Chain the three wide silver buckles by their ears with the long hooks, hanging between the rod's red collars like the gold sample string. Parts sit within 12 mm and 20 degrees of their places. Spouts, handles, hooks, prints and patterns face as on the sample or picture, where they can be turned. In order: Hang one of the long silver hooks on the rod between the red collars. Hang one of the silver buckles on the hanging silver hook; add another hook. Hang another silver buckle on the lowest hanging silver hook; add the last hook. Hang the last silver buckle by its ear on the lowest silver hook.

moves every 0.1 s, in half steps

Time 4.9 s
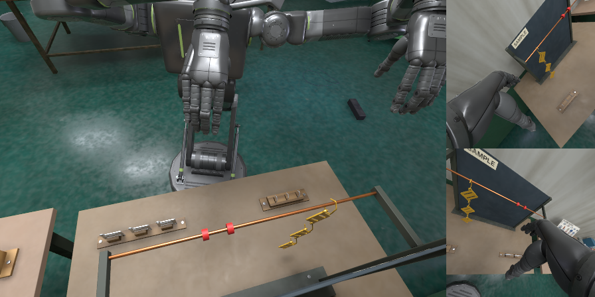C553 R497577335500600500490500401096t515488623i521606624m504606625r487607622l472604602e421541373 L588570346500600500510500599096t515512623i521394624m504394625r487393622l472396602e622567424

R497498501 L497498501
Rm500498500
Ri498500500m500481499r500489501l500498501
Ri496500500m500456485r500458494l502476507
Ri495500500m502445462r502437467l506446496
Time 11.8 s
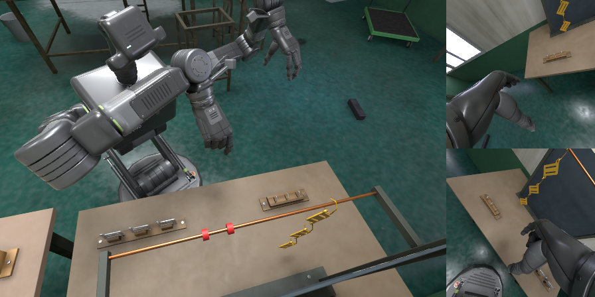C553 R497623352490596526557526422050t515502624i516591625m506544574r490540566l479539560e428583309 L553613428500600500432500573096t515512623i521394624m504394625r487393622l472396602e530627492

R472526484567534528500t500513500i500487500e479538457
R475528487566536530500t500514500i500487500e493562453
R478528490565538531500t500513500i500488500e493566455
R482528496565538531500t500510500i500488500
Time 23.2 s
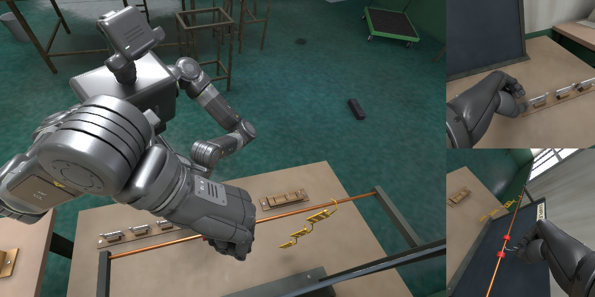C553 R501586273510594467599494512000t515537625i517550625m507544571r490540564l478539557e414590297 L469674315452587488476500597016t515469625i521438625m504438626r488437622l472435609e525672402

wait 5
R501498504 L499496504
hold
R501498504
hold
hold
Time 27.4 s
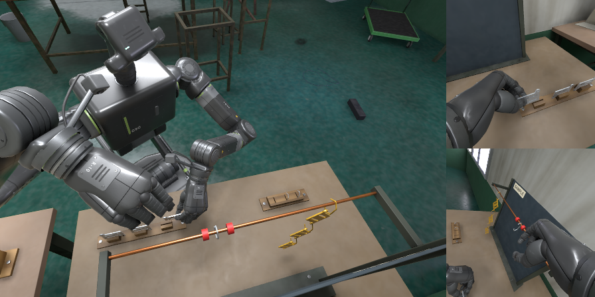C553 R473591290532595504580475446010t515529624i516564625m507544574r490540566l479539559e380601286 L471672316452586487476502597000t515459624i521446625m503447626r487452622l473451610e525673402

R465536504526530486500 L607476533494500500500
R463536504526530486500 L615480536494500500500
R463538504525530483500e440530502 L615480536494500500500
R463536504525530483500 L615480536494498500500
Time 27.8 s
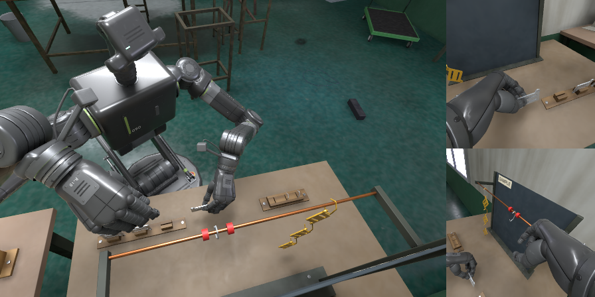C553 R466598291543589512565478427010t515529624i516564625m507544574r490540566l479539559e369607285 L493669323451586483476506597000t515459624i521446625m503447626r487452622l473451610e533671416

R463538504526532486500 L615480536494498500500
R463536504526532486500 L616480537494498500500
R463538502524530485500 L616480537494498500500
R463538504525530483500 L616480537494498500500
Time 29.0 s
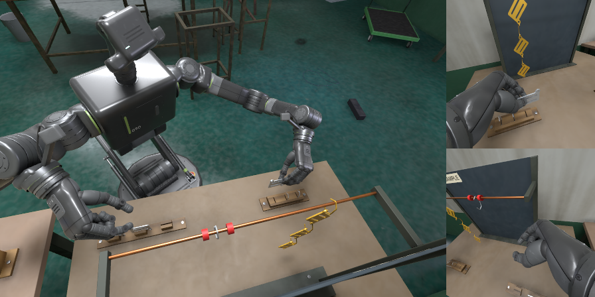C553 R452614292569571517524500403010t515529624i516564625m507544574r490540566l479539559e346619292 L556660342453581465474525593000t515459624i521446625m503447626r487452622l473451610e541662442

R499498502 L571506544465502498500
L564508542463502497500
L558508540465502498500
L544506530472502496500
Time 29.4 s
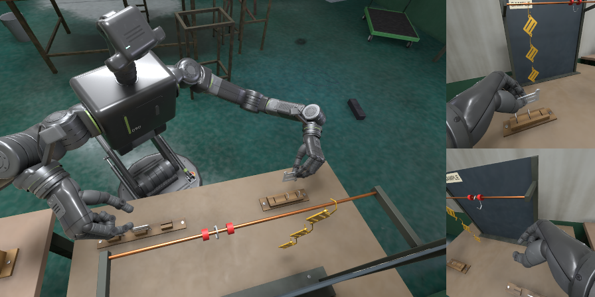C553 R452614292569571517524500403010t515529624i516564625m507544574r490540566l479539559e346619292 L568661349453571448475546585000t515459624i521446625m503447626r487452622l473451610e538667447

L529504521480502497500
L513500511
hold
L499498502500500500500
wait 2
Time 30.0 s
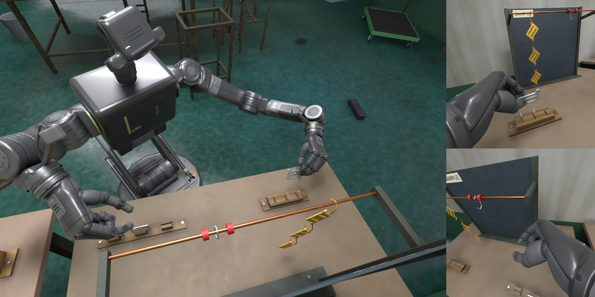C553 R452614292569571517524500403010t515529624i516564625m507544574r490540566l479539559e346619292 L571662351453568444476552582000t515459624i521446625m503447626r487452622l473451610e537669447

hold
hold
R498498499 L496496499t500491497i499506498
hold
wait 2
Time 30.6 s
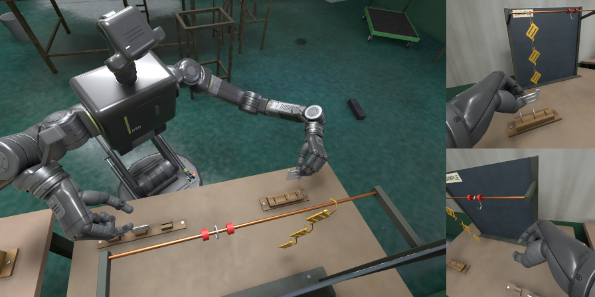C553 R452614292569571517524500403010t515529624i516564625m507544574r490540566l479539559e346619292 L571662351453568444476552582000t515459624i521446626m503447626r487452622l473451610e537669447

R497498501 L499508504496500499500
L499520504492502499500
L498540506486502497500
L498552506482504496500
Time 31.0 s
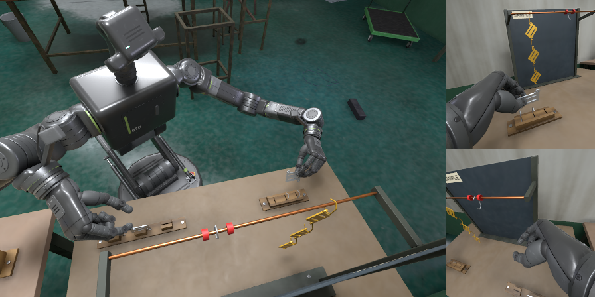C553 R452614292569571517524500403010t515529624i516564625m507544574r490540566l479539559e346619292 L571665351453566441478556580000t515459624i520446626m503447626r487452622l473451610e535672447

L497556501480504495500
L499550496482504496500
L501534490
L503518486496500499500
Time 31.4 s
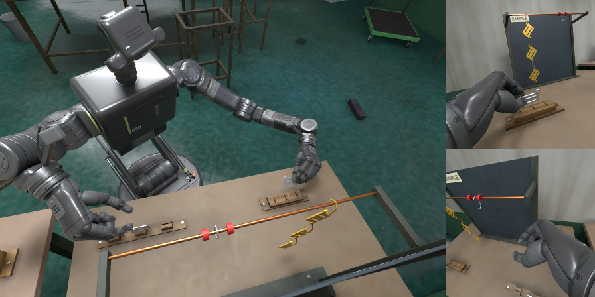C553 R452614292569571517524500403010t515529624i516564625m507544574r490540566l479539559e346619292 L571675350454560435481565574000t515459624i520446626m503447626r487452622l473451610e531679444

L503500484
L502494484
L503488486
L502486488502500501500
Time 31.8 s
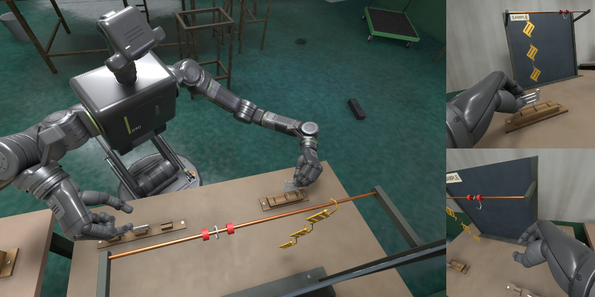C553 R452614292569571517524500403010t515529624i516564625m507544574r490540566l479539559e346619292 L572675347454560435481565574000t515459624i520446626m503447626r487452622l473451610e532678441

L502484488508500501500
L502482488514500503500
L504474489521500505500
L503468491525500509500
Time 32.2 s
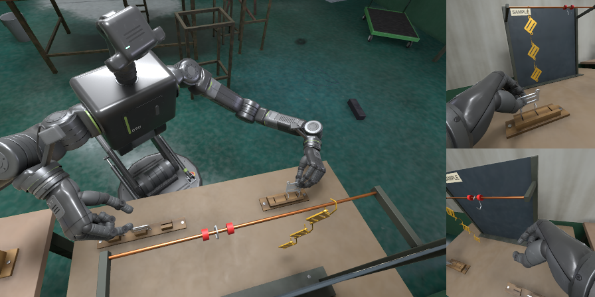C553 R452614292569571517524500403010t515529624i516564625m507544574r490540566l479539559e346619292 L572672345453564440480558579000t515459624i520446626m503447626r487452622l473451610e534674439

L503460491526502511500
L501454490525502513500
L491446484524502515500
L476440479524500517500
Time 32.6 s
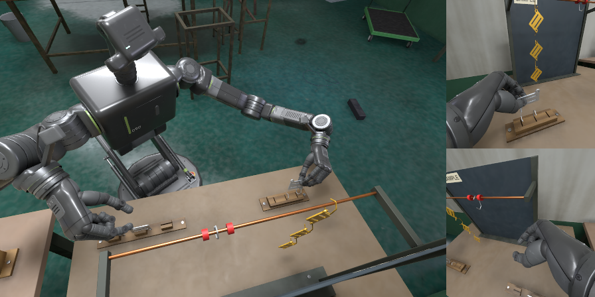C553 R452614292569571517524500403010t515529624i516564625m507544574r490540566l479539559e346619292 L572664343446569452476542587000t515459624i520446626m503447626r487452622l473451610e539665436

L453432471524498521500e519460483
L434428464523498525500e514464484
L421424459522496527500
L415424458524496529500
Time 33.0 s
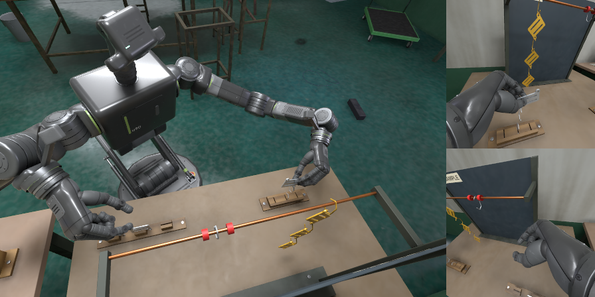C553 R452614292569571517524500403010t515529624i516564625m507544574r490540566l479539559e345619292 L561651336436567462470524592000t515459624i520446626m503447626r487452622l473451610e542659432

L415424458524496529500
L413424457525496530500
L413424457524496529500t499492497
L413424457524496529500
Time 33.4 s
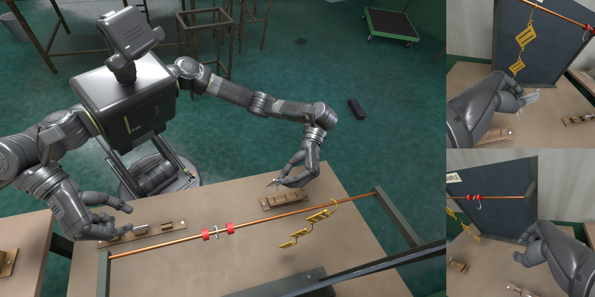C553 R452614292569571517524500403010t515529624i516564625m507544574r490540566l479539559e345619292 L545637328425559470465503594000t515459624i520446626m503447626r487452622l473451610e544652425

L413424457524496529500
L415424459524496529500
L415426459524496529500
L413426459525496530500
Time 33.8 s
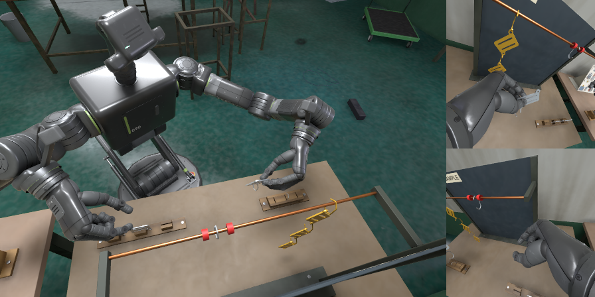C553 R452614292569571517524500403010t515529624i516564625m507544574r490540566l479539559e345619292 L530625321416549476464484592000t514460624i520446625m503447626r487452622l473451610e543645414

L413428457525496530500
L417432454524494528500
L426442446522492527500
L432454440520490526500e473456439
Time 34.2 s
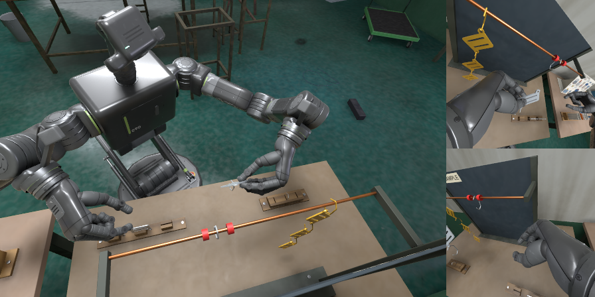C553 R452614292569571517524500403010t515529624i516564625m507544574r490540566l479539559e345619292 L512610311408535480467460586000t514460624i520446625m503447626r487452622l473451610e539636401

L443468433519490524500
L450480436516490521500
L464486447514492515500
L477492464509492512500
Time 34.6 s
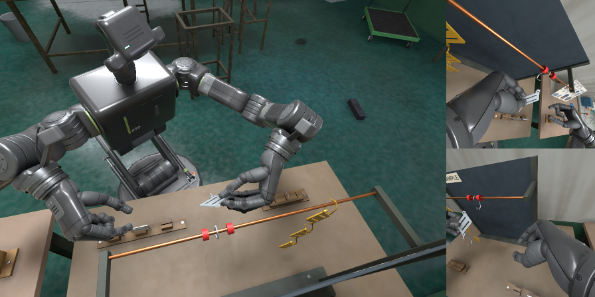C553 R452614291569571517524500403010t515529624i516564625m507544574r490540566l479539559e345619292 L502605298405524478468446578000t514460624i520446625m503447626r487452622l473451610e533630391

L490492486
hold
hold
L501498503
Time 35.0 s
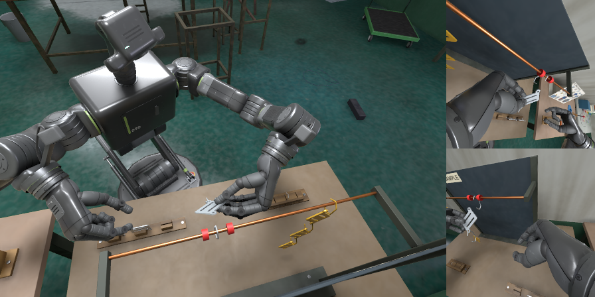C553 R452614292569571517524500403010t515529624i516564625m507544574r490540566l479539559e346619292 L501605296405522477468444577000t514460624i520446625m503447626r487452622l473451610e532629389

hold
hold
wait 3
L501498504
L502498507
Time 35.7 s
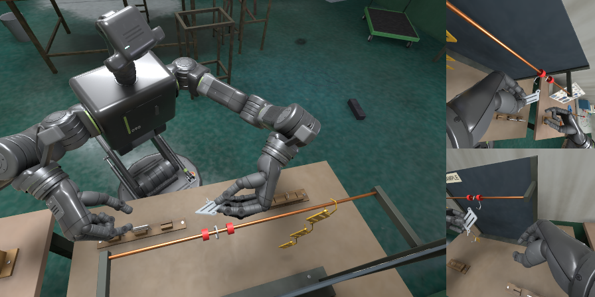C553 R452614292569571517524500403010t515529624i516564625m507544574r490540566l479539559e345619292 L501605296405522477468444577000t514460624i520446625m503447626r487452622l473451610e532629389

Lt501491498i500506498
hold
hold
hold
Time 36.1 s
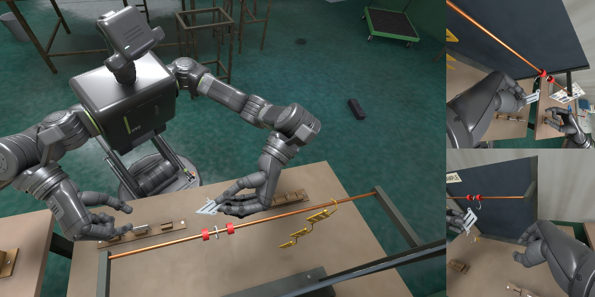C553 R452614292569571517524500403010t515529624i516564625m507544574r490540566l479539559e345619292 L501605296405522477468444577000t515459625i521446626m503447626r487452622l473451610e532629390

L499498497
L498498493
L498500487501500503500
L500504481501498504500
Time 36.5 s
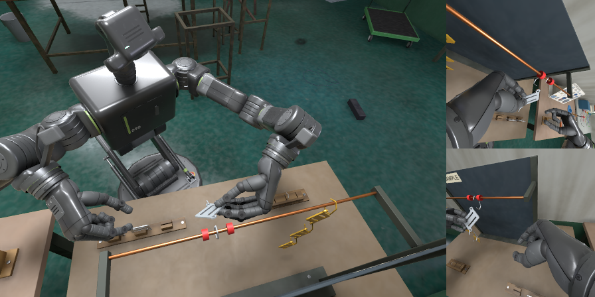C553 R452614292569571517524500403010t515529624i516564625m507544574r490540566l479539559e345619292 L501605294405521477468444576000t515459625i521446626m503447626r487452622l473451610e531628388

L500506481
L500508483
L502510488
L501512490
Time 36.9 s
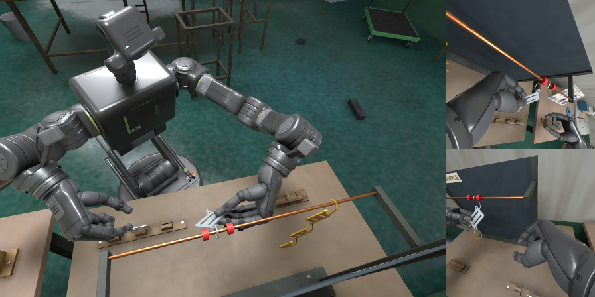C553 R452614291569571517524500403010t515529624i516564625m507544574r490540566l479539559e345619292 L501607291405520476469443576000t515459625i521446626m503447626r487452622l473451610e529628386

L503512492494500498500
L503510491488500498500
L506508489482500496500
L504506489477500494500
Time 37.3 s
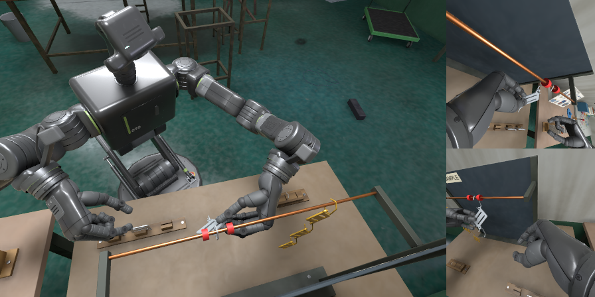C553 R452614292569571517524500403010t515529624i516564625m507544574r490540566l479539559e345619292 L502610288405520475468450580000t515459625i521446626m503447626r487452622l473451610e529631386

L504506489473500493500
L504506489468500493500
L507504487467500492500
L504504489463500491500
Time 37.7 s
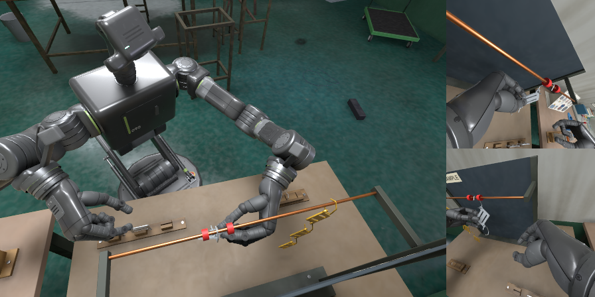C553 R452614292569571517524500403010t515529624i516564625m507544574r490540566l479539559e345619292 L503611285406520471466469589000t515459625i521446626m503447626r487452622l473451610e529637386

L502504488461500491500
L501504490461502491500
L503504491461502491500
L503502491465500492500
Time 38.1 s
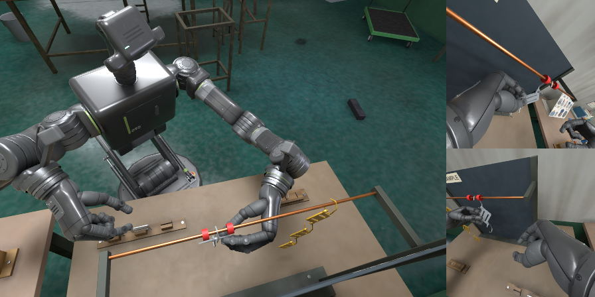C553 R452614292569571517524500403010t515529624i516564625m507544574r490540566l479539559e345619292 L503612282407518467465495594000t515459625i521446626m503447626r487452622l473451610e527645386

L503502492472500494500
L501500496480500497500
hold
hold
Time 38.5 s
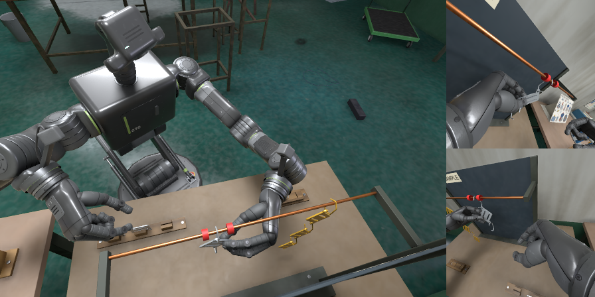C553 R452614291569571517524500403010t515529624i516564625m507544574r490540566l479539559e345619292 L504613281408516465465507594000t515459625i521446626m503447626r487452622l473451610e525650386

hold
hold
hold
hold
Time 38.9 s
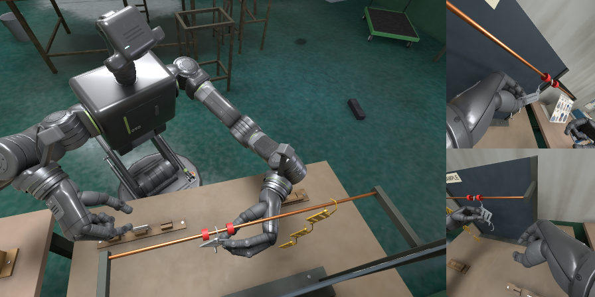C553 R452614292569571517524500403010t515529624i516564625m507544574r490540566l479539559e345619292 L504613281408516465465507594000t515459625i521446626m503447626r487452622l473451610e525650386

hold
hold
hold
hold
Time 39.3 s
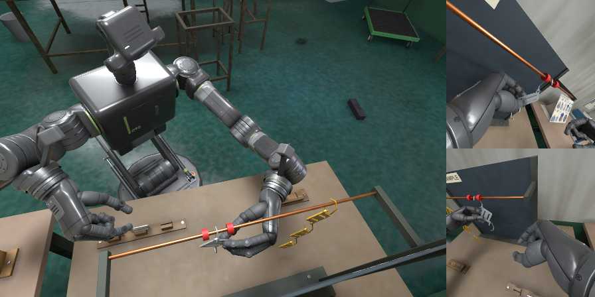C553 R452614292569571517524500403010t515529624i516564625m507544574r490540566l479539559e345619292 L504613281408516465465506594000t515459625i521446626m503447626r487452622l473451610e525650386

hold
hold
Lt500495499i500504499m500501500
Lt500499500i500501500m500501500
Lt500501500i500499500m500499500r500499500l500499500
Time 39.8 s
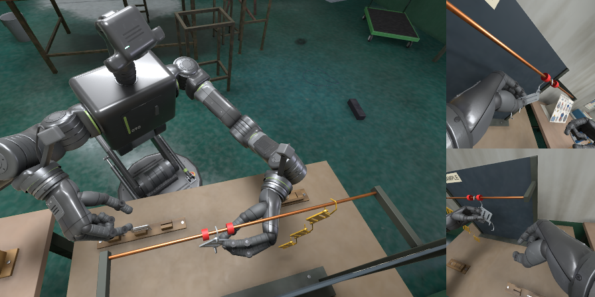C553 R452614292569571517524500403010t515529624i516564625m507544574r490540566l479539559e346619292 L504613281408516465465506594000t515460625i521445626m503447626r487452622l473451610e525650386

Lt500502500i500498500m500498500r500498500l500498500
Lt500502499i500497499m500497499r500497500l500497500
Lt500503500i500497500m500497500r500496500l500496500
Lt500508500i500492500m500492500r500488500l500490500
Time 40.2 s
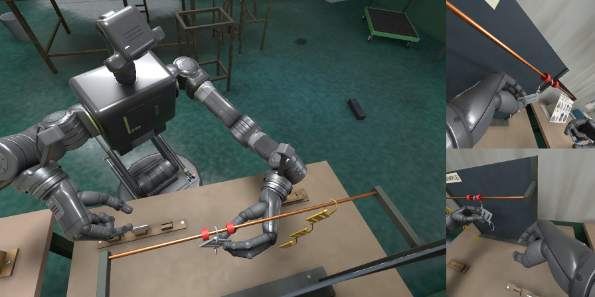C553 R452614292569571517524500403010t515529624i516564625m507544574r490540566l479539559e345619292 L504613281408516465465506594004t515463625i521443625m503444625r487449622l473448610e525650386

Lt500509500i500492500m500491500l500488500
Li500495500r501493499l500491500
Lt500503499m501497500r500494500l500494500
Ll500496500
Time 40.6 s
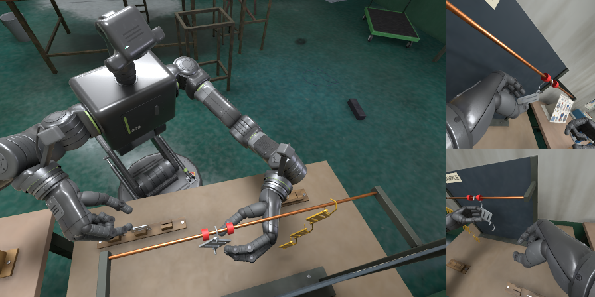C553 R452614292569571517524500403010t515529624i516564625m507544574r490540566l479539559e346619292 L504613281408516465465506594020t515471625i521435626m503435626r488439621l472436610e525650386

hold
hold
hold
L504498506498496499500
L510500508498492499500e514504515
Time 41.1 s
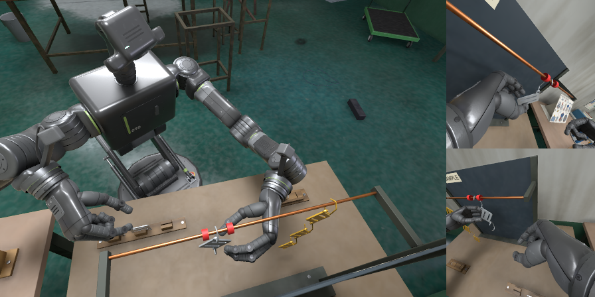C553 R452614291569571517524500403010t515529624i516564625m507544574r490540566l479539559e345619292 L504613281408516464465507593020t515471624i521436626m504435626r487436622l472434610e525650386

L521502514500482500500e522512527
L528504518500476500500
L531504526500472500500
L529504531500472500500
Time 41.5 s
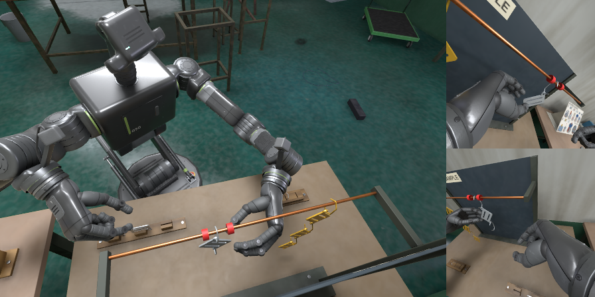C553 R452614292569571517524500403010t515529624i516564625m507544574r490540566l479539559e346619292 L509614283414516452452507588020t515471624i521436626m504435626r487436622l472434610e529653392

L518502546500478500500
L505504559500486500500
L488504570501494498500
L477510572502500494500
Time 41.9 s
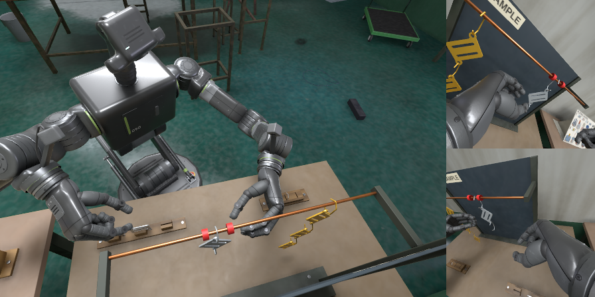C553 R452614292569571517524500403010t515529624i516564625m507544574r490540566l479539559e346619292 L510615292420517442443507582020t515471624i521436626m504435626r487436622l472434610e534657403

L459524562507506487500
L445540547511510481500
L430554530514512473500
L422562522515514469500e504496506
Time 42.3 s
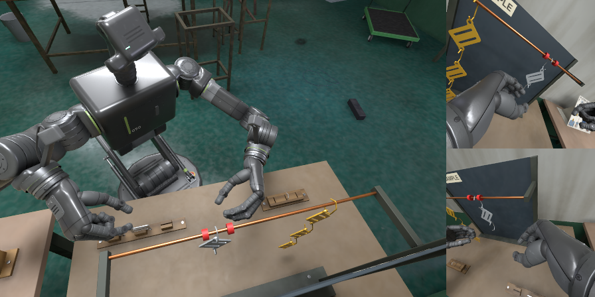C553 R452614292569571517524500403010t515529624i516564625m507544574r490540566l479539559e346619292 L501622302420529447447508585020t515471624i521436626m504435626r487436622l472434610e536660409

L417568518518514468500
L417568518518514466500
L417568518518514466500
L417568518518514466500
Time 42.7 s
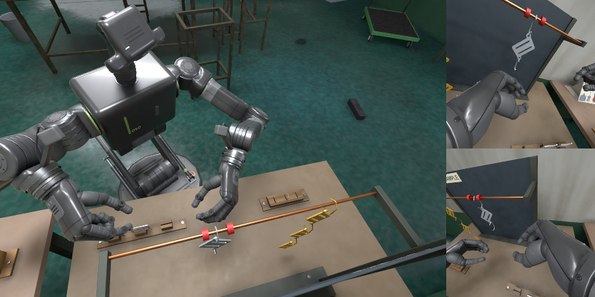C553 R452614291569571517524500403010t515529624i516564625m507544574r490540566l479539559e346619292 L485637305425552459457508590020t515471624i521436626m504435626r487436622l472434610e536659408

L417570518518514466500
L417568518516514465500
L416570517518514466500
L416570515518514466500
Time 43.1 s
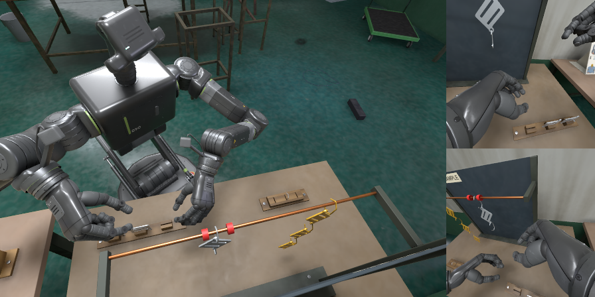C553 R452614292569571517524500403010t515529624i516564625m507544574r490540566l479539559e346619292 L470651308435571473467506594020t515471624i521436626m504435626r487436622l472434610e533657402

L416570515518514468500
L419570514514512471500
L429568509512510477500e467500456
L439564504508508484500e468508465
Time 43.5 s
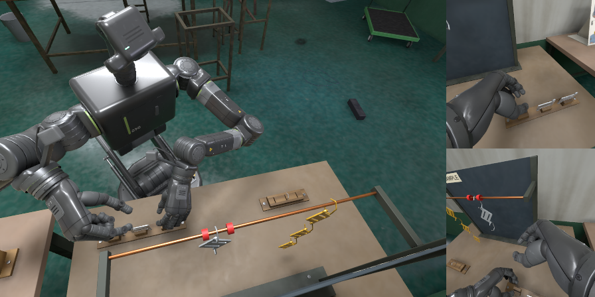C553 R452614291569571517524500403010t515529624i516564625m507544574r490540566l479539559e346619292 L455666311449585486475501597020t515471624i521436626m504435626r487436622l472434610e527657392

L458550500e476512479
L472536501
L487516500500500500500
hold
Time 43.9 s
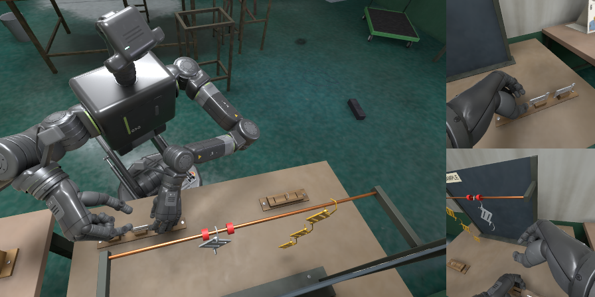C553 R452614291569571517524500403010t515529624i516564625m507544574r490540566l479539559e346619292 L449674311451587488477500597020t515471624i521436626m504435626r487436622l472434610e524659390

hold
hold
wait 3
L502498501
hold
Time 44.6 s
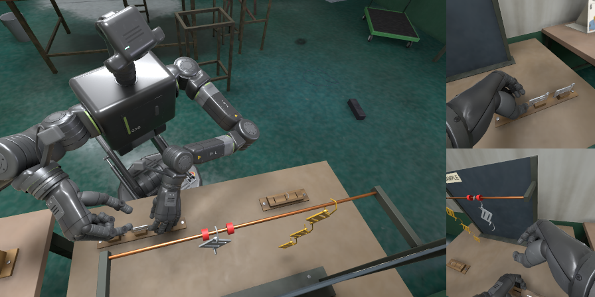C553 R452614292569571517524500403010t515529624i516564625m507544574r490540566l479539559e346619292 L449674310451587488477500597020t515471624i521436626m504435626r487436622l472434610e524659389

hold
hold
L493502502500498500500t500497501i500503500m500503500r500503500l500503500
L485506499t501496499i500503499m500502499
L473516497t501492498i500505499m500503499r500502500
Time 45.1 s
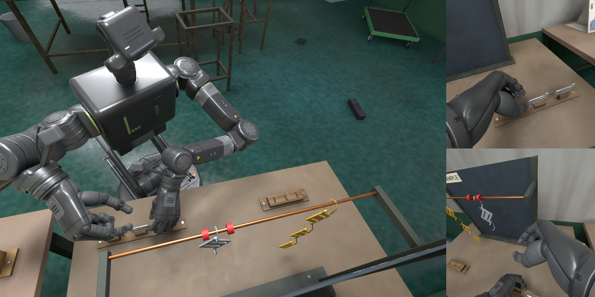C553 R452614292569571517524500403010t515529624i516564625m507544574r490540566l479539559e346619292 L448674310452587488477500597016t515469625i521438626m504437625r487438622l472436610e523660389

L470522496t500499500i500501500m500501500
L470524496500498500500
L475522498
L484518498
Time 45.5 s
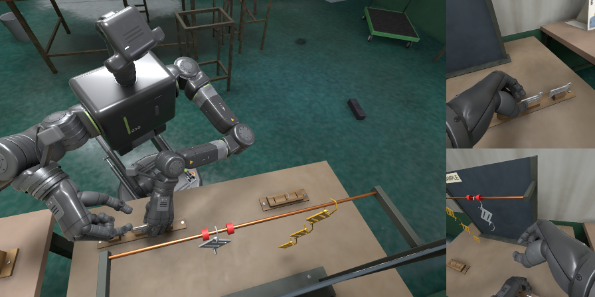C553 R452614291569571517524500403010t515529624i516564625m507544574r490540566l479539559e346619292 L443679309452587488476500597014t515468624i521439625m504438625r487438622l472436610e519663386

L491512501
hold
hold
L501498503
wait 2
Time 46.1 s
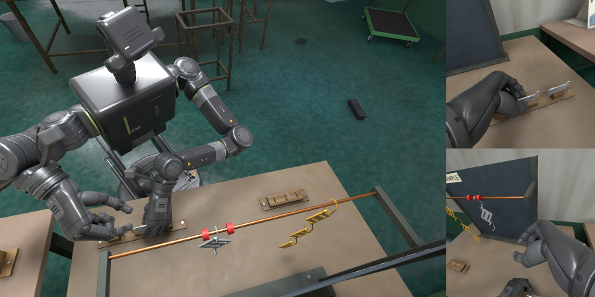C553 R452614292569571517524500403010t515529624i516564625m507544574r490540566l479539559e346619292 L441681309452587488476500597014t515468625i521439625m504438625r487438622l472436610e518664386

Lt500495500i500505500m500505500r500505500l500506500
hold
Lt500494500i500506500m500505500r500506500l500506499
Lt500495500i500506500m500505500r500506500l500506499
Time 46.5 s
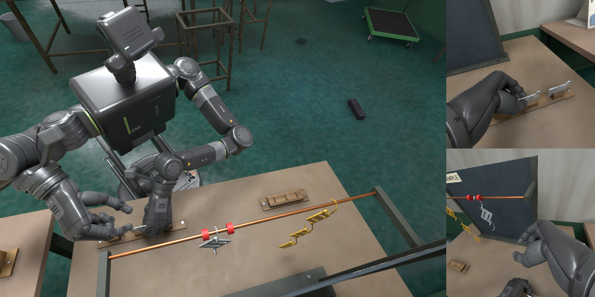C553 R452614292569571517524500403010t515529624i516564625m507544574r490540566l479539559e346619292 L441681309452587488476500597003t515462625i521444626m504443626r487444622l472443609e518664386

Lt500495500i500506500m500505500r500506500l500505500
Lt500495500m500505500
Lt500495498i500503498m500500499r500504500l501503500
Lt501491496i499504497m500500498
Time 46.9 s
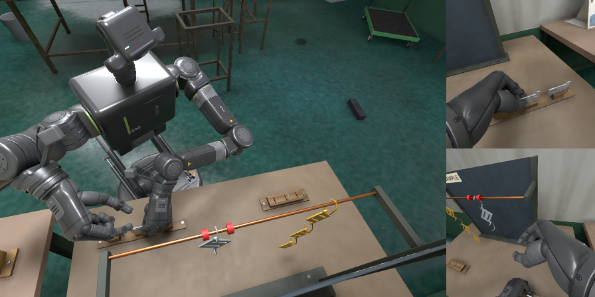C553 R452614292569571517524500403010t515529624i516564625m507544574r490540566l479539559e346619292 L442681309452587488476500597000t515461625i521447626m504446626r487450622l472448609e518664386

hold
Lt501490497i499507498m500504499r500503499l500503500
hold
L499496502t501492498
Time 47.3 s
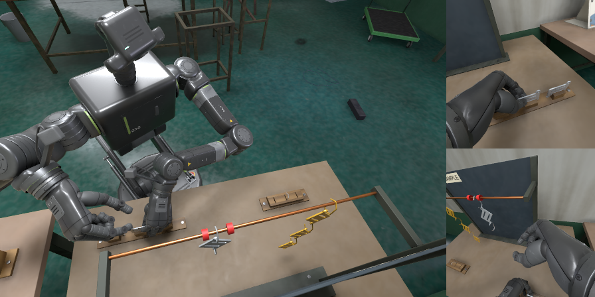C553 R452614291569571517524500403010t515529624i516564625m507544574r490540566l479539559e346619292 L442681309452587488476500597000t515460624i521447626m504446626r487453621l472451609e518664386

L499490502
L501482503
L507470505
L516460508
